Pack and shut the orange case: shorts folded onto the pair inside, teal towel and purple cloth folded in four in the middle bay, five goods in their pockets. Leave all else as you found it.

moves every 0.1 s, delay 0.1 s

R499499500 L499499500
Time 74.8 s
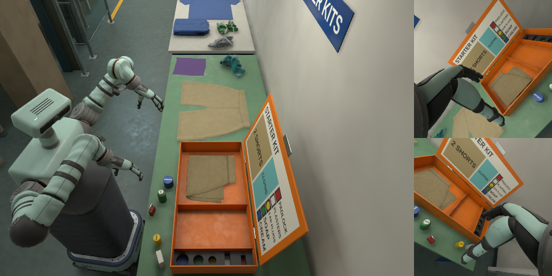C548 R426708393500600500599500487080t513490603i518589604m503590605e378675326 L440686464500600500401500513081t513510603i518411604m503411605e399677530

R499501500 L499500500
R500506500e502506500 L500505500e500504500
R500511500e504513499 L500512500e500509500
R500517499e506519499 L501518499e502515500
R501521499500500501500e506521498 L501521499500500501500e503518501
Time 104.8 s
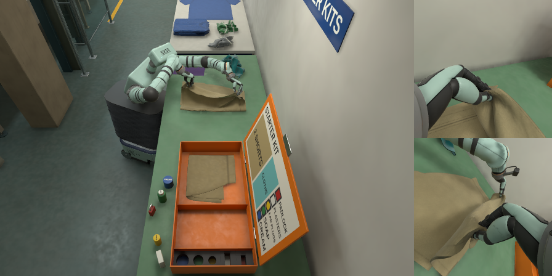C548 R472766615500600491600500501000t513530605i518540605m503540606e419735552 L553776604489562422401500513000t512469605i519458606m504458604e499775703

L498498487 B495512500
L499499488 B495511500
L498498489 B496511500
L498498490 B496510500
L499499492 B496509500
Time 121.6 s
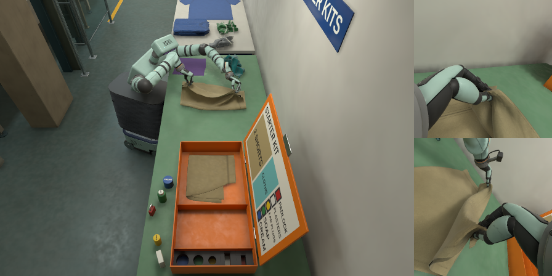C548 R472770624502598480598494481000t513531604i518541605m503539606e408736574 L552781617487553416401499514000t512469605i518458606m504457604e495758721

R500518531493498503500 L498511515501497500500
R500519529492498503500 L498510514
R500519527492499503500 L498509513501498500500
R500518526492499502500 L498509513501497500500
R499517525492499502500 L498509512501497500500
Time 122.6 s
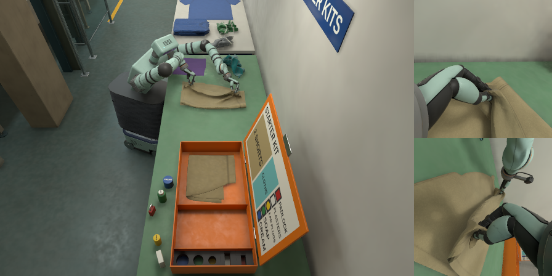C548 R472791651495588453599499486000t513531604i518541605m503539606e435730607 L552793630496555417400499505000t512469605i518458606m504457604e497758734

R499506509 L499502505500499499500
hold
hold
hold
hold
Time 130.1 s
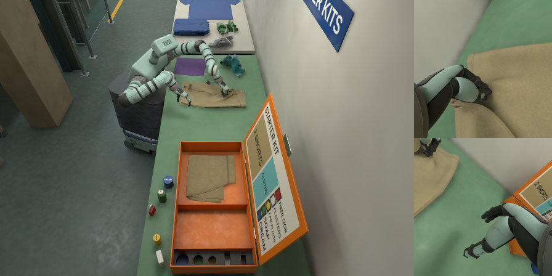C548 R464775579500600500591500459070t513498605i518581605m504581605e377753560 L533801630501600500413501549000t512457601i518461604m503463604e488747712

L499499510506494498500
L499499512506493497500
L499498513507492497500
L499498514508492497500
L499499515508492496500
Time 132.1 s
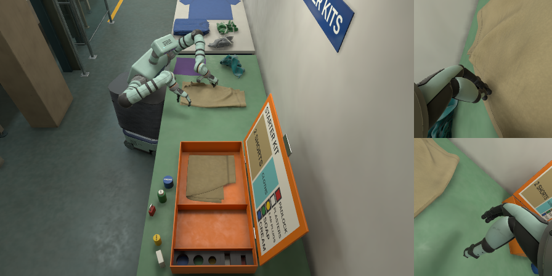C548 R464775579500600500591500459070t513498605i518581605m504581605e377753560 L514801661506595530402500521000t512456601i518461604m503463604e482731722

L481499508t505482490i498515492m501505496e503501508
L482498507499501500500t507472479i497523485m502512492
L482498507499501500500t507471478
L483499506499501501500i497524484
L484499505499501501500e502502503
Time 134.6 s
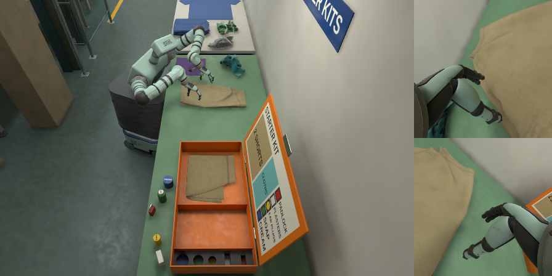C548 R480781602500600500592500460074t513496605i518583605m504583605e402752563 L501792665504599512405500532076t511505603i519416606m503417606e485733741

R527509527500498499500 L521493501495502501500
R526508524 L523495500495502502500t501499501i499501499
R525508520500499499500 L524496500496502502500
R523508517 L523497500496502501500
R516505512 L516497500497502500500
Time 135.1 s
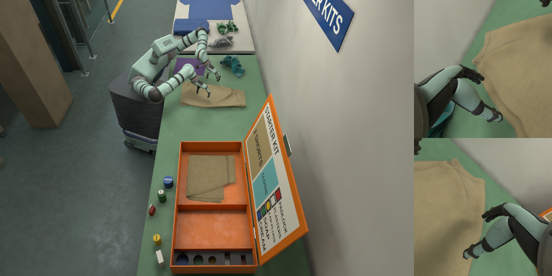C548 R496787617500600500593500463074t513496605i518583605m504583605e421753572 L514789664500600502407499536075t512505604i518418605m503417606e488738747

R506501506 L506498501
hold
hold
hold
hold
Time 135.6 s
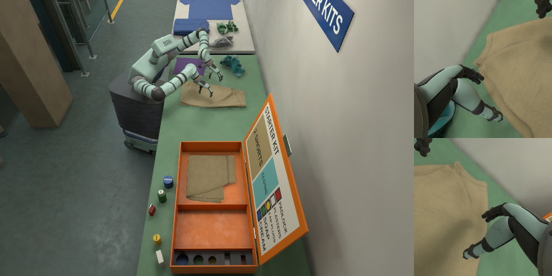C548 R499789620500600500593500463074t513496605i518583605m504583605e425754575 L517789665500600500407500537075t512505604i518417605m503417606e489741748

hold
R499498499 L499498499
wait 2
R499499500 L499499500
hold
B500499501
B501493505
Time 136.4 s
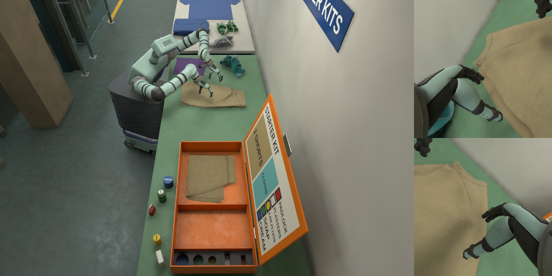C548 R499789619500600500593500463074t513496605i518583605m504583605e425754574 L517789664500600500407500537075t512505604i518417605m504417606e489741748

B502483514
B503471525
B504460534
B506451541
B507444546
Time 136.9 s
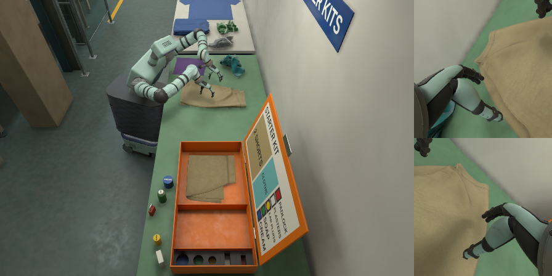C548 R502789618500600500595500470074t513496605i518583605m504583605e430754567 L517789664500600500405500531075t512505604i518417605m503417606e482741745

B508439550
B508438552
B508439552
B508442549
B507447544
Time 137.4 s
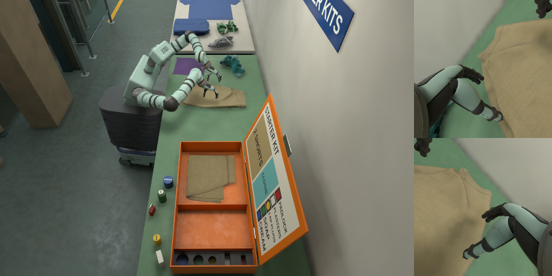C548 R508789613500600500599500489074t513496605i518583605m504583605e448754550 L514789661500600500401500512075t512505604i518417605m504417606e465741735

B505455537
B504465528
B503477519
B501489510
hold
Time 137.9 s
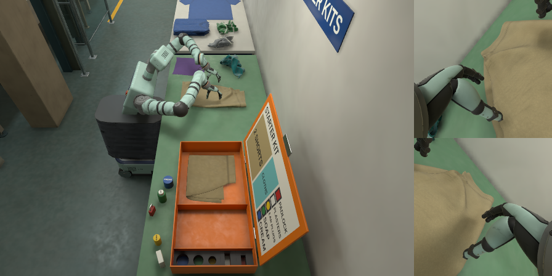C548 R514789610500600501600500501074t513496605i518583605m504583605e462754541 L513789658500600501400500499075t512505604i518417605m504417606e455741726

hold
hold
hold
hold
hold
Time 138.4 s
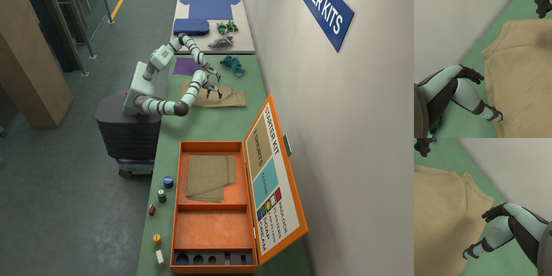C548 R514789611500600500600500502074t513496605i518583605m504583605e462754540 L513789659500600500400500498075t512505604i518417605m503417606e454741725

hold
R497507499 L498508499
R496515497500501500500 L497518498
R497518497 L497522497499501500500
R497516498 L497519498
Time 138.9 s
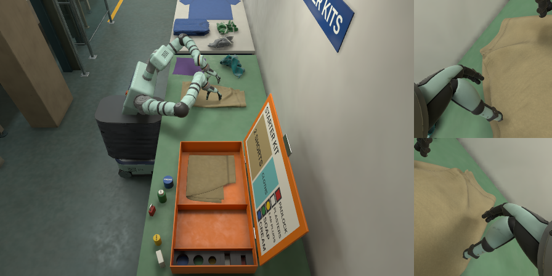C548 R513791610500600500600500502074t513496605i518583605m504583605e462755539 L513792659500600500400500498075t512505604i518417605m504417606e455742725

R497509499 L497511499
hold
hold
R499498500
R500500500 L500500501
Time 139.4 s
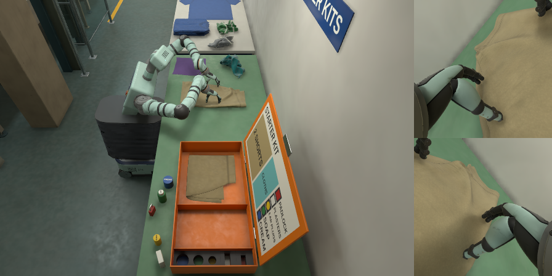C548 R512797609500600500600500501074t513496605i518583605m504583605e463758538 L512799658500600500400500499075t512505604i518417605m503417606e457745726

R499505500 L500503500
R499510500 L499505500
R499511500 L498505500
R499511500 L499504500
R499508500 L499502500
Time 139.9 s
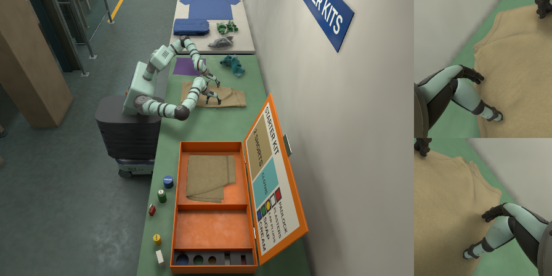C548 R512801609500600500600500501074t513496605i518583605m504583605e463760538 L512801658500600500400500499075t512505604i518417605m504417606e457746726

R499504500
R499503500 L499499500
R499503500 L499500500
R499502500m499501501 L499501500
hold
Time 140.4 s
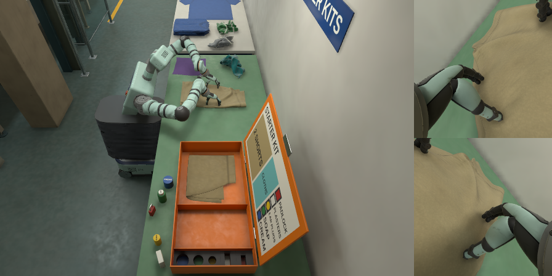C548 R512804609501600500600499501075t513496605i518583605m504583605e463761538 L512802658500600500400500499075t512505604i518417605m504417606e458746726

L500500500
L500500500
L499500500
Rm500500501 L499500500
Rt501499500 L499500500
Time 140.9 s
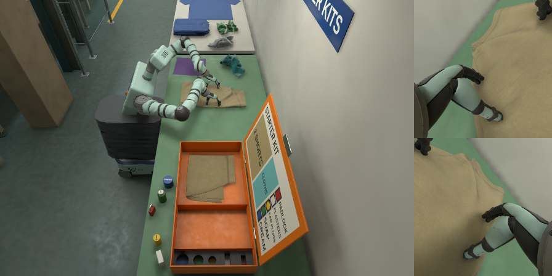C548 R512804609501600500600499501075t512496605i517583605m503583605e463761538 L512803658500600500400500499075t512505604i518417605m504417606e458747726

L499500500
hold
Ri501499500 Lm500501499
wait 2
Rt500504500i500495500m500496500 L500499500t500495500i500506500m500505500
L500500500m500506500
Rt500504500i500495500m500496500 L499501500t500495500i500506500
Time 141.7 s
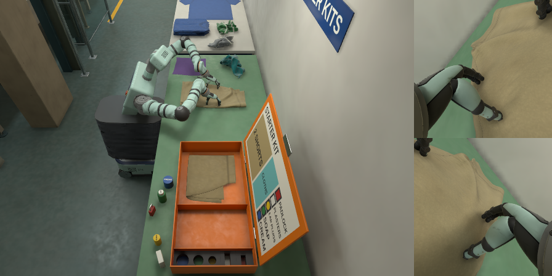C548 R512804609501600500600499501073t512496605i518581605m503583605e463761538 L512804658500600500400500499071t513503604i518420605m504419605e458747726

Rt500505500i500495500m500495500 Lt500495500i500506500m500506500
Rt500506500i500494500m500495500 Lt500494500i500507500m500506500
Rm500495500 L500501500t500494500
Rt500506500i500494500m500495500 Lt500494500i500506500m500505500
Rt501506500i500494500m500494500 Lt500494500i500506500m500505500
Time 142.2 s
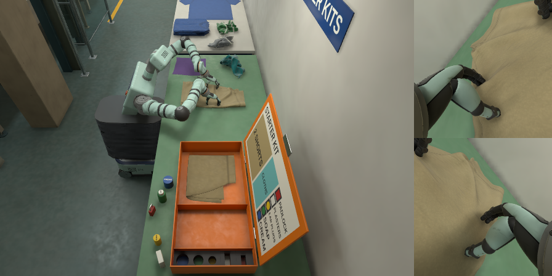C548 R512804609501600500600499501064t512500604i518575605m503578605e463761538 L512804658500600500400500499059t512498604i518427605m504425605e458747726

Rt501507500i500494500 Lt500494500i500506500
Ri500494500m500495500 Lt500493501i500506501m500505501
Rt500507500i500494500m500495500 L499502500m500505501
Ri500494500m500495500 Lt500494500i500505500
Rt500507501m500495501 Lt501496500i500505500m500505500
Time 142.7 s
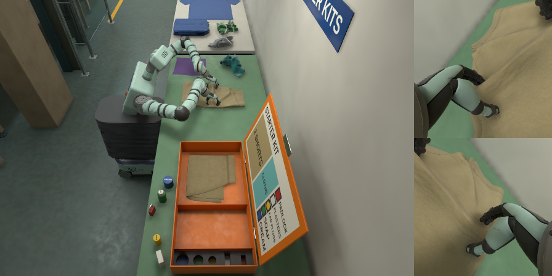C548 R512804609501600500600499501053t513505604i518569605m504572604e463761538 L512804658500600499400500499050t512494605i518432606m504431605e458747726

R500503499i500495500m500495501 L500502501t501496500i500505500m500505500
Rt500506500i500495500 L500501501t501495500i500505500m500505500
Rt500505500i500495500m500495500 Lt500495500i500506500m500505500
R499502500i500495500m500495500 Lt500495500i500506500m500505500
Rt500505500i500495500m500495500 Lt500495500i500506500m500505500
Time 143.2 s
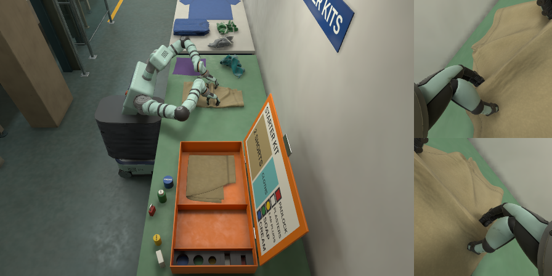C548 R512804609501600500600499501045t512509604i518564605m504567605e463761538 L512804658500600499400500499041t513491605i518438606m504437605e458747726

Ri500495500m500495500 L499502500t500495500i500506500m500505500
R500502499t501505500i500495500m500495500 Lt500495500i500507500m500505500
Rt501505500i500495500 L499501500t500494500i500507500m500505500
Rt500505500i500495500m500496500 Lt500494500i500507500m500505500
Rt500506500i500495500m500496500 Lt500494500i500508499m500505500
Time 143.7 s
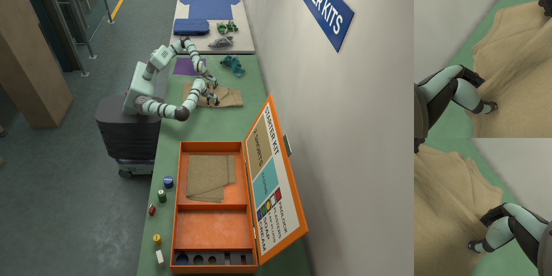C548 R512804609501600500600499501037t513511605i518559605m504562605e463761538 L512804658500600499400500499030t513487605i518446606m504444605e458747726

Ri500494500m500496500 Lt500494500i500508499m500505500
Rt500506500i499494500m500496500 Lt500493500i500508499m500505500
Rt500506500i499494500m500496501 L500502500t500493500i500507500m500505500
Rt500506500i500493500m500496501 Lt500492499i500507499m500505500
Rt500507499i500493499m500495500 Lt500491499i500507498m500505500
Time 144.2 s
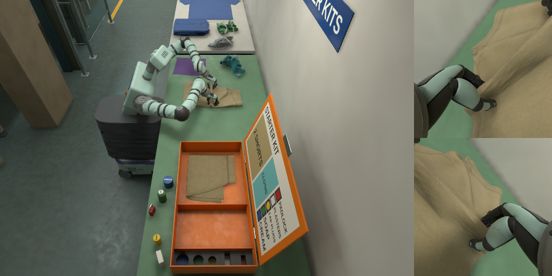C548 R512804609501600500600499501027t512515605i518553606m504557605e463761538 L512804658500600499400500499017t513482605i518454606m504451605e458747726

Rt500507500i500492499m500494500 Lt499493499i500507498m500505500
R499502500t500507500i500492499m500494500 Lt500496500i500504499m500505500
Rt500506500m500495500 Li500501500m500506500
Rt500508500i500493499m500494500 Lt500496499m500506499
Rt500504499i500493498m500494499 L499502501t500493499i499503499m500502499
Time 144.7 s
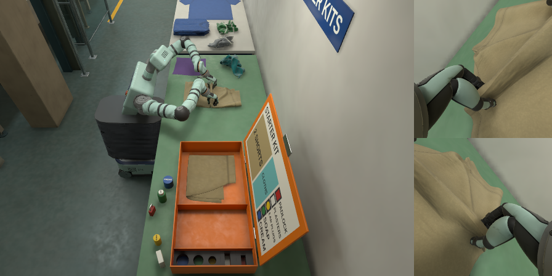C548 R512804609501600500600499501016t513519605i518546606m504550606e463761538 L512804658500600499400500499012t513481605i518457606m504457606e458747726

Ri500493498m500494499 Lt501476493i498514494m500506496
Rm500494499 Lt503462484i497523487m501511493
Rm500495500 L499501500t506454475i496529481m501514491
Rm500495500
hold
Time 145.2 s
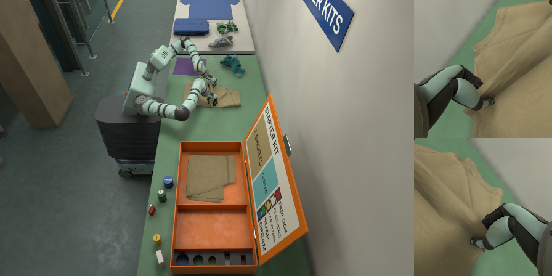C548 R512804609501600500600499501011t513518605i519541605m504544606e463761538 L512804658500600500400500499004t512477605i518460605m503460604e458747726

R499503499t502521495i498491496m500495497 L500502501t506457475m502513492
Rt504536486i497481490m500490493 Li495528481
R499502499t506546476i496474483m501486490 Lt506457475
Lm502514492
Lt506456475
R500503499t506543476i496473482m501485491
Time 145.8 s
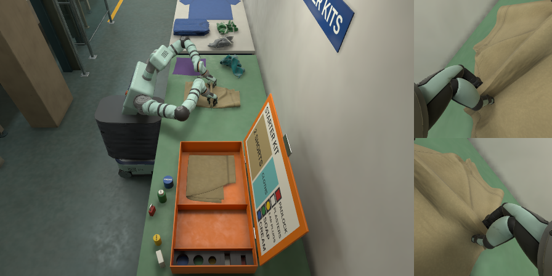C548 R512804610501600500600499501005t513523604i518540605m503542605e463761538 L512804658500600499400500499003t513476604i518460605m503460604e458747726

Ri496472482 Lm502514492
Rm501484491
R500502499t506544475i495472481 L500502500m502515491
Rt506545475m501483491
Lt506455474
Rm501483490
Rt506546474
Rm502483489
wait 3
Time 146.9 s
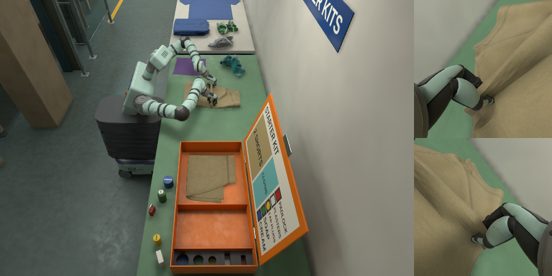C548 R512804610501600500600499501004t513523605i518539604m503541606e463761538 L512804658500600500400500499003t513476604i518460605m503461605e458747726

hold
hold
hold
L499501500
hold
R499501499 L500502500
hold
R500502499
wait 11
R499496498 L500496500
R499490498 L500489500
R500485499 L499484500
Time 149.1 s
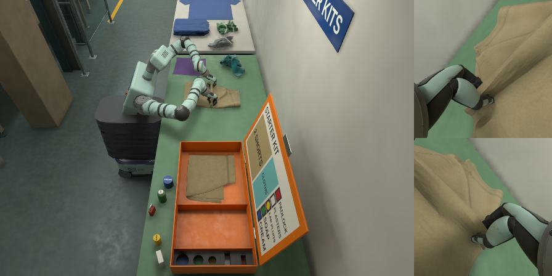C548 R512803609500600500600500501004t513523605i518539605m503541606e463761538 L512803658500600500400500499003t513476604i518460605m503461605e458747726

R499481499 L499480500
R498479500 L499478500
R499478500 L499479500
R500479499499501501500 L499480500
R499481499 L499481500501500500500
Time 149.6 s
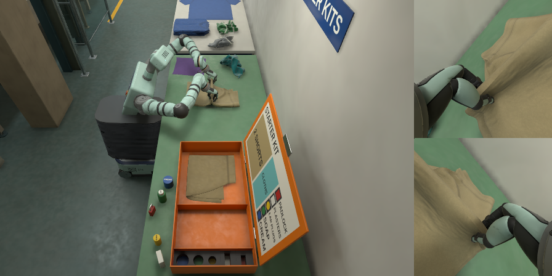C548 R513792609500600500600500501004t513523605i518539605m503541606e462756538 L512792658500600500400500499003t513475604i518460605m503461605e456743726

R499483500500500500500 L499482500
R499485500 L499485500
R499491500 L499490500
R499497500 L499496500
hold
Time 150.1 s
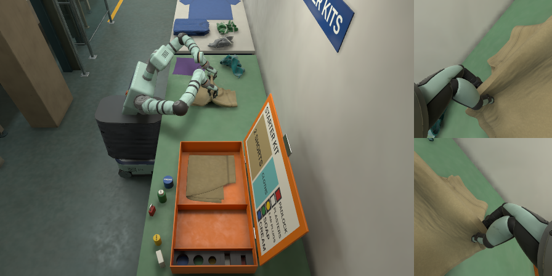C548 R512786609500600500600500500004t513523605i518539605m503541606e461751540 L512785658500600500400500499003t513475604i518460605m503461605e454740725

hold
hold
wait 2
R499495500 L499496500
R498488500500500499500e497489502 L498488500e500495498
R497480500e492477503 L497480500e498488498
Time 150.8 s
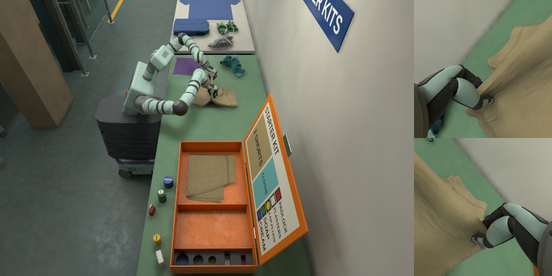C548 R513785609500600500600500500004t513523605i518539605m503541606e461751540 L512785658500600501400500499003t513475604i518460605m503461605e454740725

R495473500500500499500e489469504 L495473500500500499500e495481497
R496472500e490471505 L496471501e496482496
R499474500e492474505 L499474500e497484496
R501479499e493475505 L501479500e497483496
R500480500e493475505 L500480500e496482496
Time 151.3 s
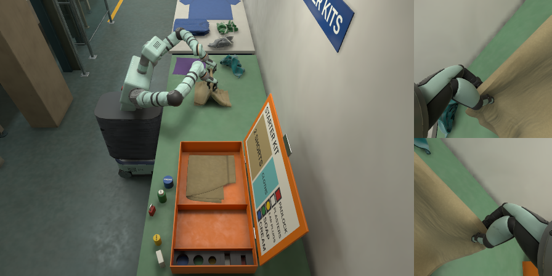C548 R512770609501600500600499500004t513523605i518539605m503541606e455735541 L511770658501600501400501499003t513475604i518460605m503461605e451729723

R499478500e493475505 L499479500e496481496
R498479500e493475505 L498478501e496482496
R499478500e493475506 L499478500e496483495
R500481500e494478506 L500481500e497486495
R501486500e496484505 L500486500e498490497
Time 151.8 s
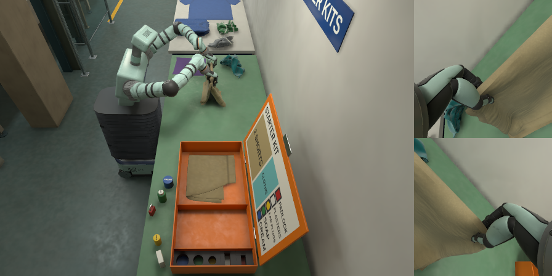C548 R511759609501600500600499500004t513523605i518539605m503541606e450719544 L511758658501600501400501499003t513475604i518460605m503461605e448717721

R501486499e496484505 L501486500e499490497
R500485500500500500500e495480506 L500485500e498488496
R499489500e496482506 L499489501499500500500e499491496
R499496500500500501500e499491505 L499496501499500501500e502501497
Re501500502 Le504506497
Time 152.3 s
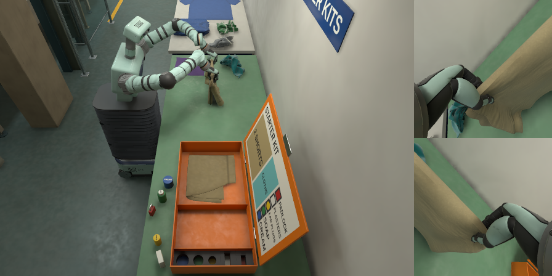C548 R512753609500600500600500500004t513523605i518540605m503541606e447708546 L512752658500600500400500499003t513475604i518460605m503461605e446710720

R501500500 L501500500
hold
L498496500
hold
hold
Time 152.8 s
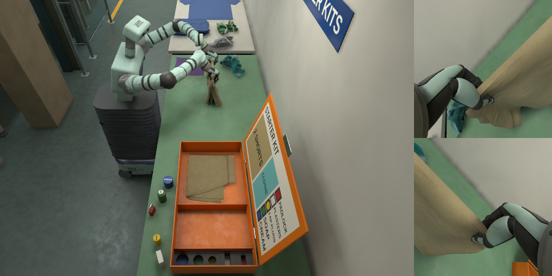C548 R513754609499600500600501500004t513523605i518540605m503541606e447708547 L513753658500600500400500499003t513475604i518460605m503461605e446712720

R498492500500500498500 L498492500500500498500
R498485500500500496500 L498484500500500496500
R497478500500499494500 L497478500500500494500
R496473500500499492500 L496474500500500492500
R496471500500500491500 L496471501500499492500
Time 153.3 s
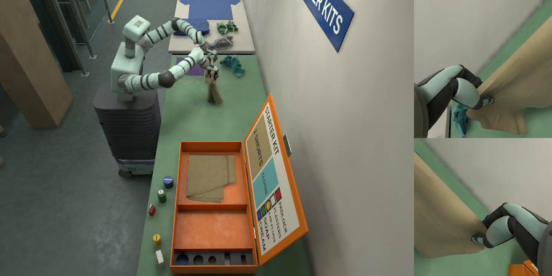C548 R513747609506600500600494501004t513524605i518540605m503541606e445705546 L512747658507600500400507499003t513475604i518460605m503461605e445709720

R497470500500500491500 L496470500500500492500
R497470500500500491500 L497469500500500491500
R497469500500500491500 L497469501500500491500
R497470500500500491500 L497470500501500491500
R496472500500500491500 L496472500500500491500
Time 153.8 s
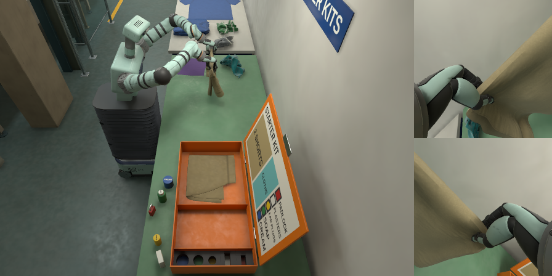C548 R512733609522598500598478501004t513524605i518540605m503541606e441699544 L512733658521598500402521499003t513475604i518460605m503460605e442704722

R497474500500500492500 L497475500500500492500
R497477500500500493500 L497477500500500493500
R498484500500499495500 L498483500500500495500
hold
hold
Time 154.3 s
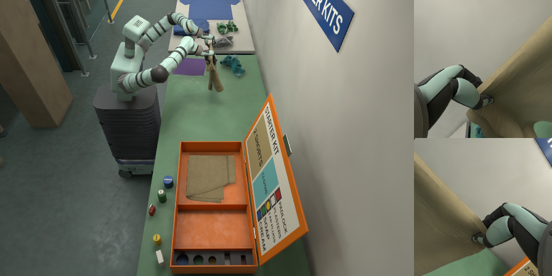C548 R512721609535594501594465501004t513524605i518541605m503541607e438695543 L511720658535594501406535499003t513475604i518460605m503460605e439700723

hold
L498498501
hold
hold
R498497500
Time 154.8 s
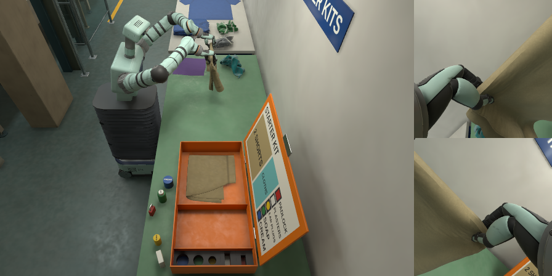C548 R512721609535594501594465501004t513524605i518541605m503541607e438695543 L511721658534594501406534499003t513475604i518460605m503460605e439700723

hold
B500499500
B500495500
B500489500
B500483500
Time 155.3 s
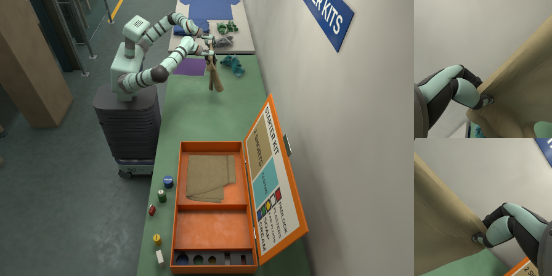C548 R512720608535594500594465502004t513524605i518541605m503541607e438695542 L511721657534594500406534499003t513475604i518460605m503460605e439700722

B500476500
B499470499
B499465499
B500460500
B500455500
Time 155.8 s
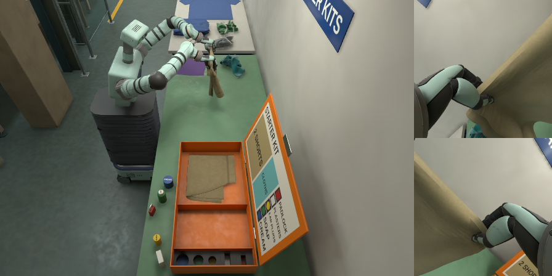C548 R512720592535594500594465501004t513524605i518541605m503541607e438695527 L511721640535594500406535499003t513475604i518460605m503460605e439700707

B499451500
B499446499
B500442499
B500439500
L499498498 B499436500
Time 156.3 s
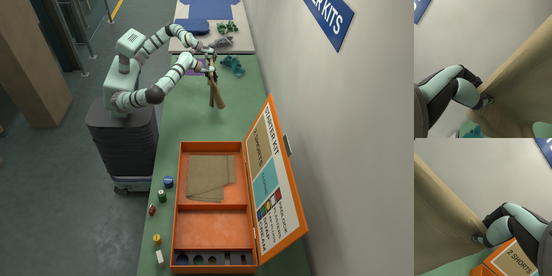C548 R512720562535594500594465501004t513524605i518541605m503541607e438695499 L512720611535594500406535499003t513475604i518460605m503460605e440700679

B499433499
B499431499
B499429499
B499429499
B499429500
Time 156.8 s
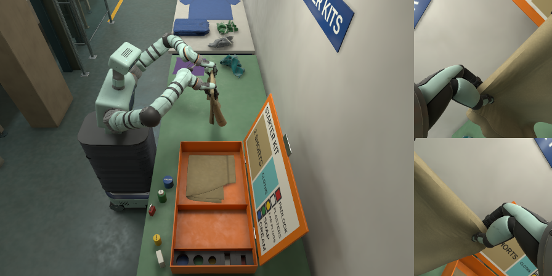C548 R512720527535594500594465501004t513524605i518541605m503541607e438695461 L512721576534594500406534500003t513475604i518460605m503460605e440700641

B499429500
B499429499
B500430499
B500432499
B499435500
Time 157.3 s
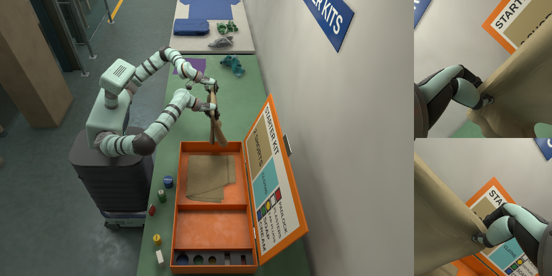C548 R512720483535594500594465501004t513524605i518541605m503541607e438695421 L512720532535594500406535500003t513475604i518460605m503460605e440700601

B499438500
B499440499
B499444499
B500448500
B500453500
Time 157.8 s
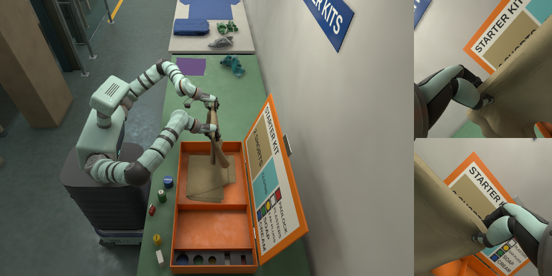C548 R512720449535594500594465500004t513524605i518541605m503541607e438695387 L512720498535594501406535500003t513475604i518459605m503460606e441700567

B499458500
B499463499
B500469499
B500474500
B500480500
